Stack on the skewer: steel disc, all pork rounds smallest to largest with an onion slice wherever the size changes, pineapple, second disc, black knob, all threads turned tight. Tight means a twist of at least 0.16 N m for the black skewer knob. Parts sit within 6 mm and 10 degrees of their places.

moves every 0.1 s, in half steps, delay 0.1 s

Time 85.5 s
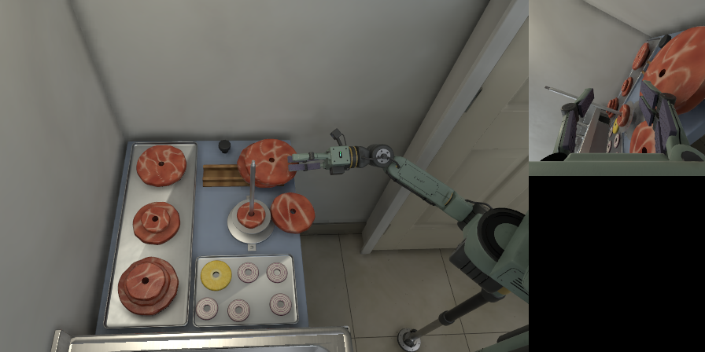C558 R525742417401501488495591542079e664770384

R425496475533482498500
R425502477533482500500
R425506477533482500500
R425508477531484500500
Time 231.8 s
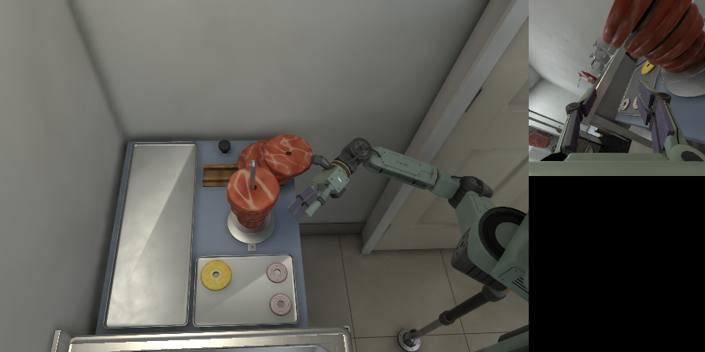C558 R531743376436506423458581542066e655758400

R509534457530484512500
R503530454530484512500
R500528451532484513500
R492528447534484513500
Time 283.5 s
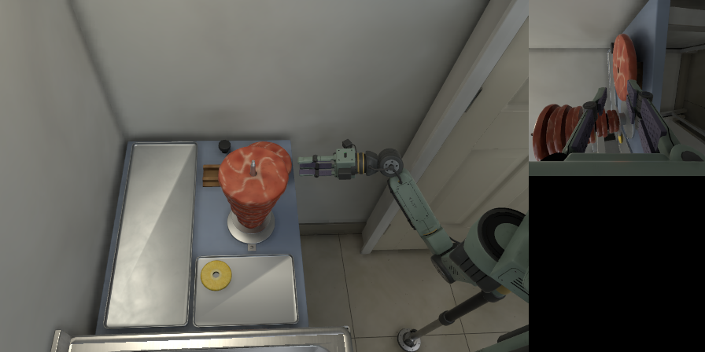C558 R536760425403521512521598497033e645792357

R488524508502502500500
R489512502500500500500
hold
R500500500
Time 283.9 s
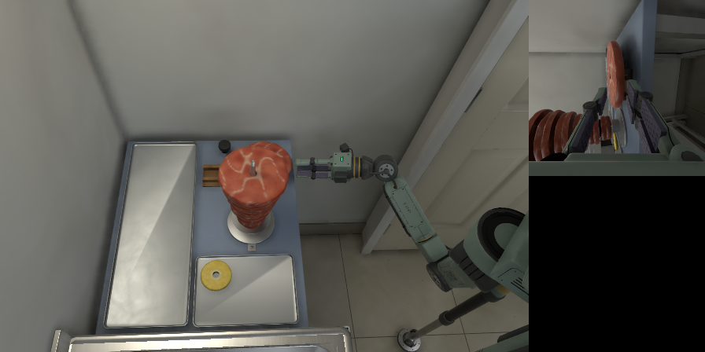C558 R535763427403521513520598498033e643793356

R500500500
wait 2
R489504502
R477508504
R471508504
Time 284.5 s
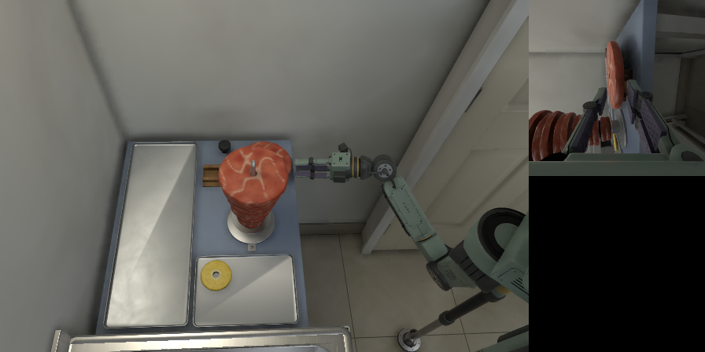C558 R532764427403521513521598497033e643793357

R471506504
R475504503
R479502502
R487500502
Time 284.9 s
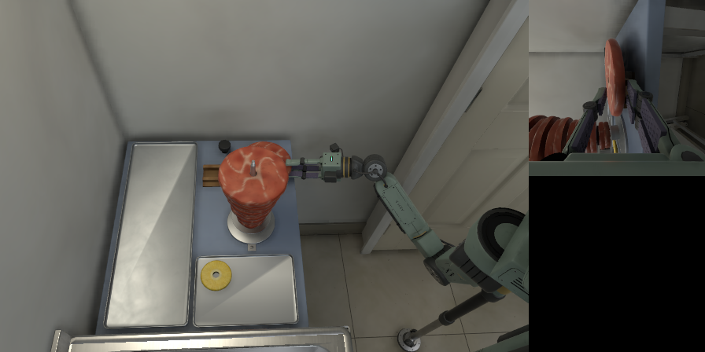C558 R527765428403521512521598497033e642792360

hold
hold
R500500500500500500482
hold
hold
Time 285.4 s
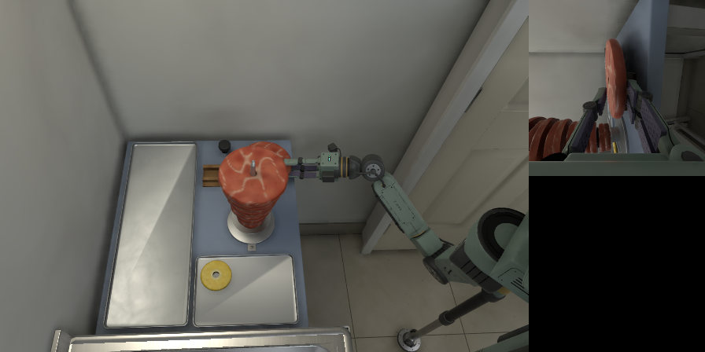C558 R526765428403521513521598497031e641792361

hold
hold
hold
hold
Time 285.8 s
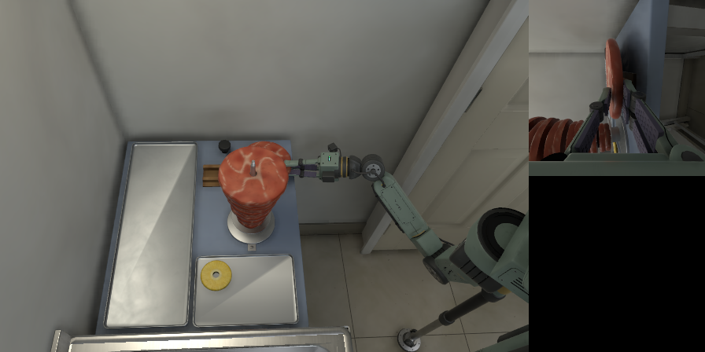C558 R526765428403520513520598497018e641792361

R500500500500500500496
hold
R500502500500500498500
hold
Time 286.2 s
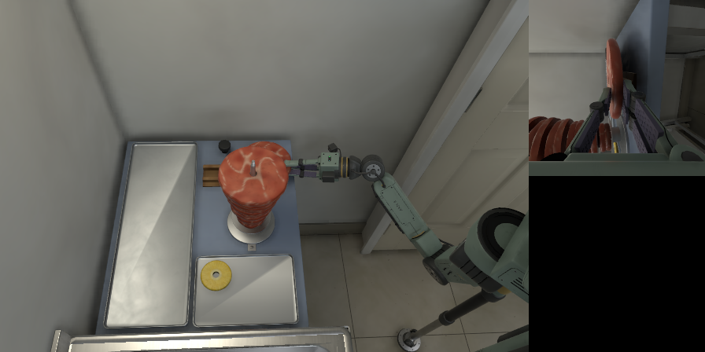C558 R526765428403520513520598497018e641792361

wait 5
R500502500
hold
hold
R500494500500500498492
R500484500
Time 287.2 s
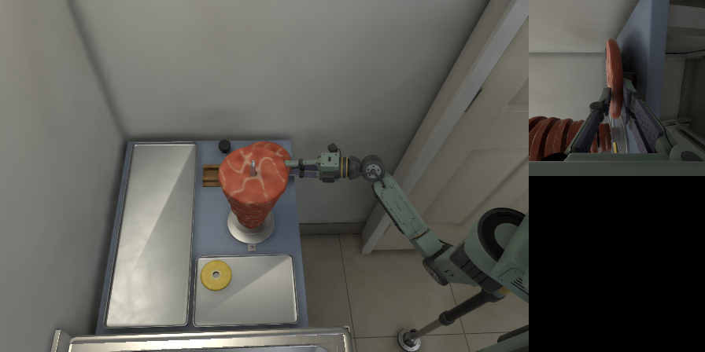C558 R526765428403520513519598497018e641792361

R498476500
R498474500500500498504
R500470500
R500464502
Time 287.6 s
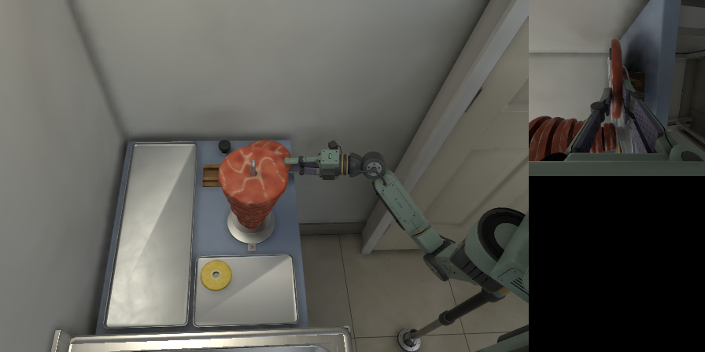C558 R525760428403520513520598497015e643790366

R500446502500498502500
R501426504501498506500
R505408513501494515500
R510398522500490520500
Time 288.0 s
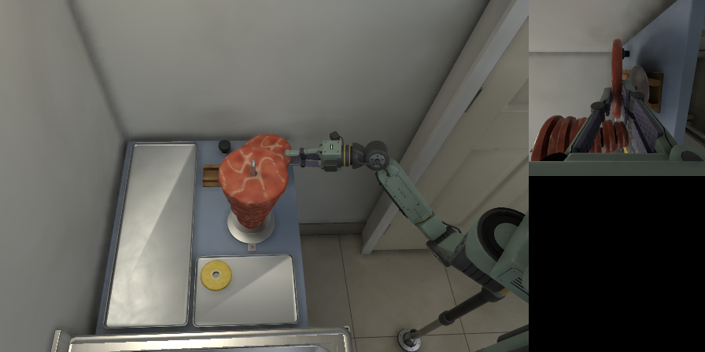C558 R525747429403520511520598498015e645783377

R511394527499486524500
R509396526501484527500
R508396522501482527500
R506396511499482524500
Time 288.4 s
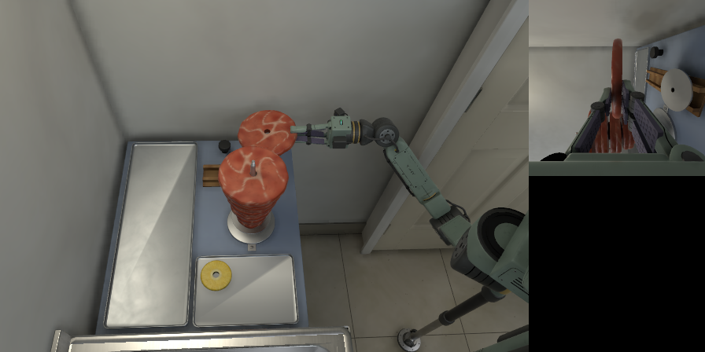C558 R527724434400503498503600499015e645774390

R500398490498480522500
R494404468497478516500
R487418444498478508500
R480428427499478504500
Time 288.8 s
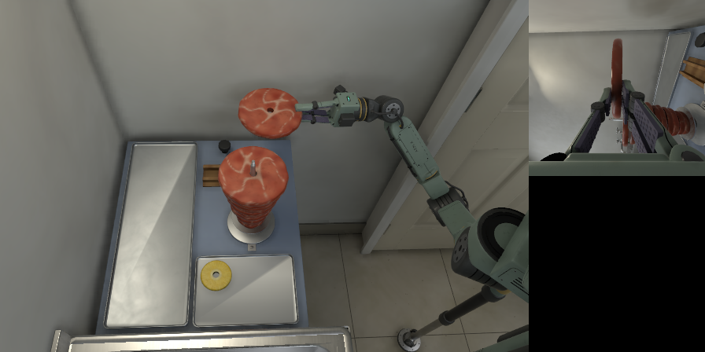C558 R527703430402491482492600497015e642765400

R474438415500476502500
R473448413500478502500
R472456407502478502500
R472468407502480500500
